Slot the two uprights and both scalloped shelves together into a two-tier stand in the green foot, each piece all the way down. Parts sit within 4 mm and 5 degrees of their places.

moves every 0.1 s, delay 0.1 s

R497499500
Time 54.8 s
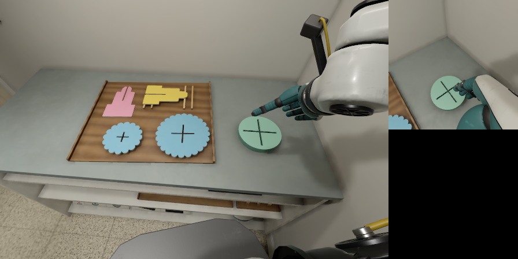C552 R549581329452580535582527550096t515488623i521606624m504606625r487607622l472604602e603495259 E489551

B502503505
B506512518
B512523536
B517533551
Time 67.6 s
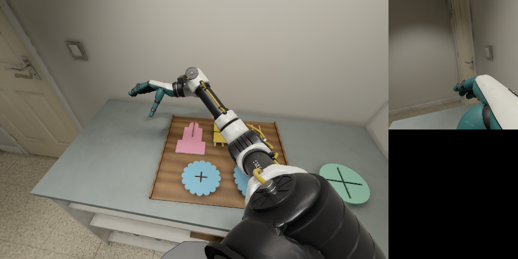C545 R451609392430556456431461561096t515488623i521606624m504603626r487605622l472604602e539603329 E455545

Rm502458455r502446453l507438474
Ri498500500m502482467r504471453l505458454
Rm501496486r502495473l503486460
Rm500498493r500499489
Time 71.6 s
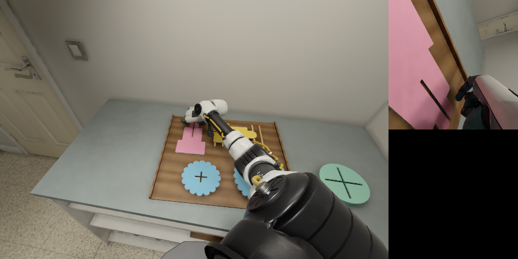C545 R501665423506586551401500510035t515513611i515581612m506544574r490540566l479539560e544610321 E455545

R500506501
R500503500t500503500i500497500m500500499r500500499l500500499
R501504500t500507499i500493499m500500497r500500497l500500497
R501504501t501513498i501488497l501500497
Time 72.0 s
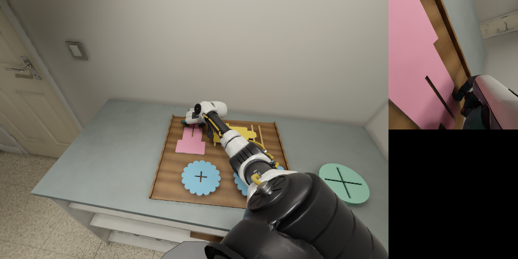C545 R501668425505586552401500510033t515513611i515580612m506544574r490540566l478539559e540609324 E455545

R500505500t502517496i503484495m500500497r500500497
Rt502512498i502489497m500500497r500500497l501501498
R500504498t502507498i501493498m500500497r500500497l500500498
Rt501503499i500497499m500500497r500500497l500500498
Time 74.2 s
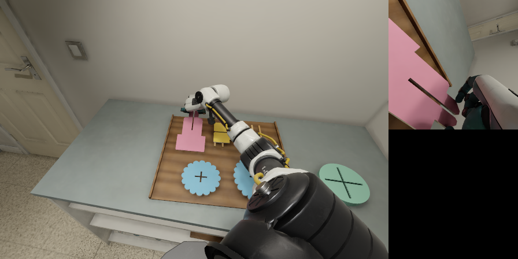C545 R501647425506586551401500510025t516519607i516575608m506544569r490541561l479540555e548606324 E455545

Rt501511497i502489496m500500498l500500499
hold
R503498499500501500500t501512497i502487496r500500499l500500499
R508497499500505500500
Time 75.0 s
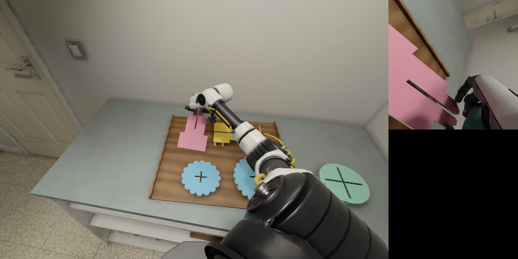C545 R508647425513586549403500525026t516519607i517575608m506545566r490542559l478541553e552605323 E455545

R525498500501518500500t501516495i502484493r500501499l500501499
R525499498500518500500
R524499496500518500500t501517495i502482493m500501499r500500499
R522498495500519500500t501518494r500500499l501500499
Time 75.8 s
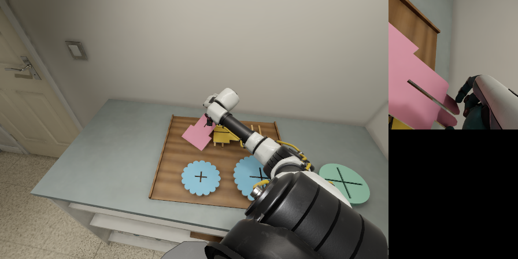C545 R528647423536586537429500570026t515519607i516575608m506545564r490543557l479541551e563606317 E455545

R519502489500519500500
R518504488500519500500
R516504487500519499500
R514505486500519499500i503482492m500500499r500501499l500500499
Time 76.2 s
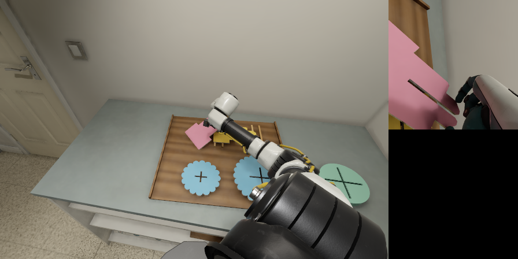C545 R536649418544586526451499587026t515519607i516575608m506545564r490543557l479541551e565607315 E455545

R513505485500519499500
R511505484500518500500
R509505483500519500500
R508505483500519499500
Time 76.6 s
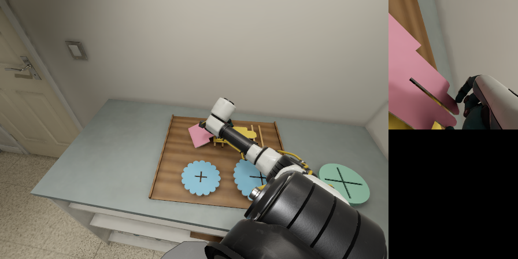C545 R542651412549586513476499597026t515519607i516575608m507545563r490543556l478541551e564610312 E455545

R506504483499518499500
R503504484499516500500
R501503486500513500500
R501503489500510499500
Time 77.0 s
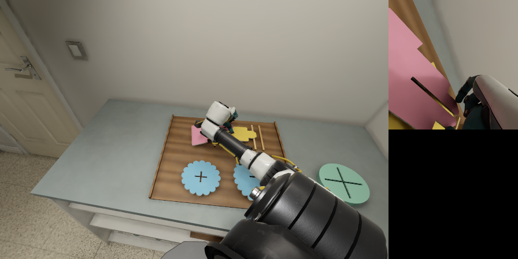C545 R544654405551586500500500600026t515519607i516575608m507545563r490543556l478541551e561614310 E455545

R500501493500507499500
hold
hold
R500498499
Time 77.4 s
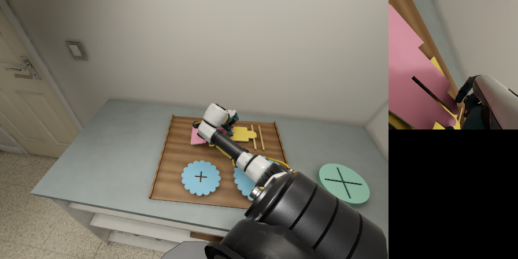C545 R545655402551586496509500600026t515519607i516575608m507545563r490543556l478541551e558616310 E455545

hold
R500500499
R501505499
R502508498
R502509498
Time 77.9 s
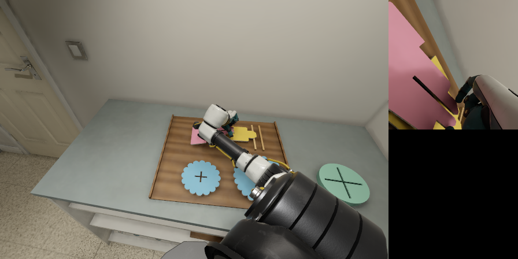C545 R545657402551586496509500600026t515519607i516575608m507545563r490543556l478541551e558616309 E455545

R501507499
R501504499
Rt501510498i502490497
R500499499t501500500i500499500
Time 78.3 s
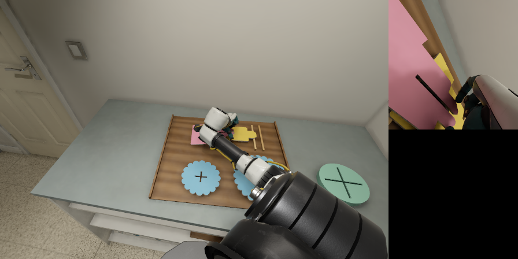C545 R546660402551586496509500600026t515519607i516575608m507545563r490543556l478541551e557617308 E455545

Rt500498500i500502500
Rt499495502i499505500
Rt499496502i499505501m500500501
Rm500499505r500500503l500499501
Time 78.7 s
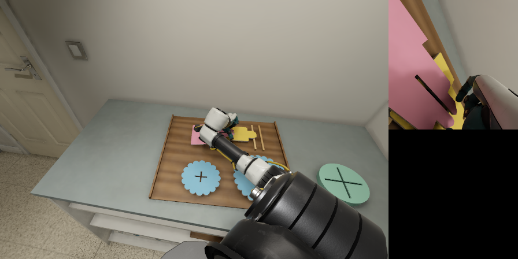C545 R546660402551586496508500600031t515516609i516578608m507545563r490543556l478541551e557617308 E455545

Rt501499500m500498507r500498506l500498505
Rm500499507r500496505l500499504
Rt500500499m500500506r500498505l501499506
Rt500500499r500499504
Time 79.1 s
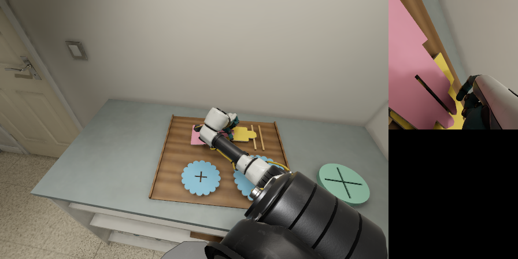C545 R546660402551586496508500600032t516514609i515580609m507543571r490540562l478540555e557617308 E455545

Rl501499504
Rm500500501r500500502l500500502
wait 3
R499498500
hold
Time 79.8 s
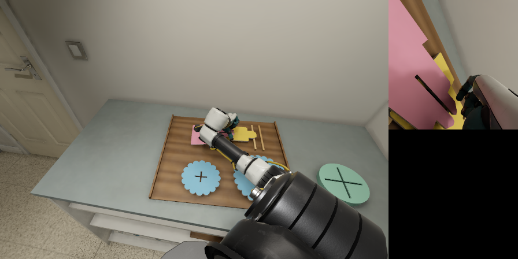C545 R546660402551586496508500600032t516515608i515580609m506544574r490540566l479539559e557617308 E455545

hold
hold
R499500499499500494500i500499500
R499501499499500488500
R498502499498499485500
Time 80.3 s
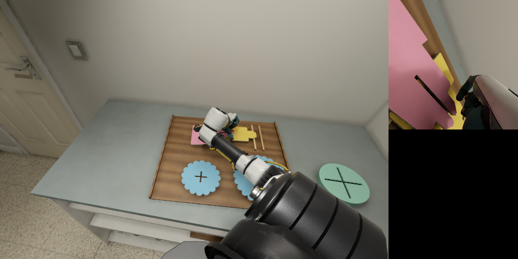C545 R546660402554584495509500600032t516515608i515580609m506544574r490540566l479539559e555617309 E455545

R498503499498499485500
R498504499499500486500
R498504499499500489500
R499502499500499494500
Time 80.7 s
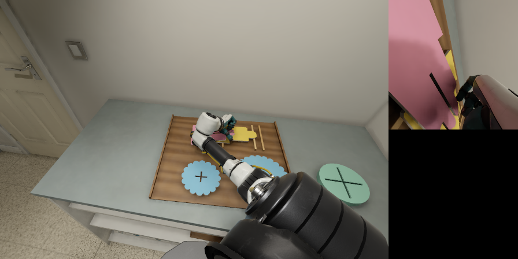C545 R546661402570571494508501600032t516514608i516579609m506544574r490540566l479539559e545621308 E455545

hold
R500499498
R500499498500500500500
Rt501505498i501496498
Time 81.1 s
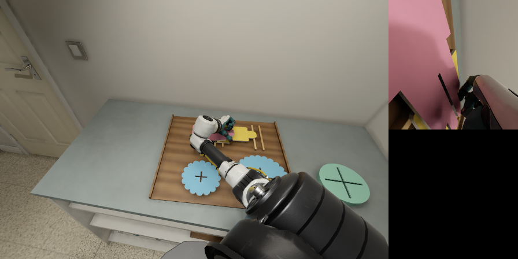C545 R546662402574567494507501600032t516514608i516579609m506544574r490540566l479539559e542622308 E455545

hold
Ri501496499
Rt500502500i500498500
Rt500508499i501491498m500500497r500500498l500500498
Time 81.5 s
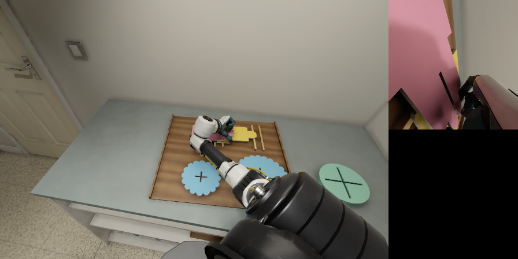C545 R546662402574567494507501600028t516517607i516577608m506544574r490540566l479539559e542622308 E455545

Rt500515497i502485495r500500497l501500497
Rt501517496i503484494m500500497
Rt502519494i503482493m500500497r500500497l501501497
Rm500500497r500500497
Rm500500497l500500498
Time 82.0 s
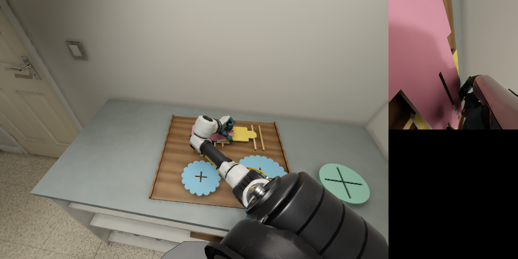C545 R546662402574567494507501600026t516519607i517575608m507544570r490540562l479539556e542622308 E455545

Rm500500497r500500497l500500498
R499495499t500514496i502486495m500500497l500500498
R498491499t500511497i502488496m500500497r500501497l500501498
R497485500t500509498i501490498m500500497l500501498
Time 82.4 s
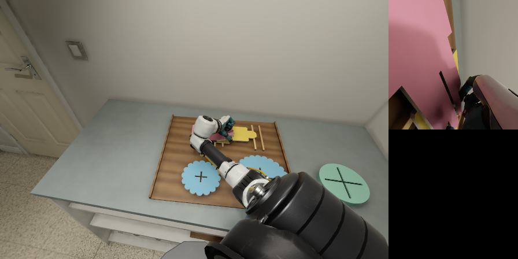C545 R546662402574567494507501600025t517519607i516576607m507544566r491540559l479540553e542622308 E455545

R496480500500500502500t500507498i501492498m500501498r499501498
R493473500501501505500t500506498i501493498r499501499l500501499
R490466499501501508500t500506499m500501499
R486462500501500511500t500505499i501494498r500502499
